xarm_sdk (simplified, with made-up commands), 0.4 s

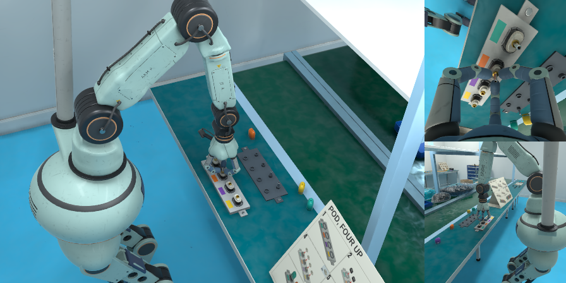R 339 -31 39, 0 0 -100, 100 -3 0, 15, tips 0 -15 133, 13 8 132, -13 8 132. Base. Camera -189 -1161 1348, 29 67 -69, 92 -39 1
arm.set_servo_cartesian([338.5, -30.9, 38.6, -179.8, 0.0, 88.0])
arm.set_gripper_position(87)
arm.move_thumb(0.0, -15.0, 132.6)
arm.move_index(13.4, 7.6, 132.4)
arm.move_middle(-13.4, 7.6, 132.3)
base.move(0.0, 0.0, 0.0)

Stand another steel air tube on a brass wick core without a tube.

arm.set_servo_cartesian([338.5, -30.9, 43.2, -179.8, 0.0, 88.0])
arm.set_gripper_position(116)
arm.move_thumb(0.0, -17.6, 132.6)
arm.move_index(15.6, 9.0, 132.6)
arm.move_middle(-15.7, 8.9, 132.4)
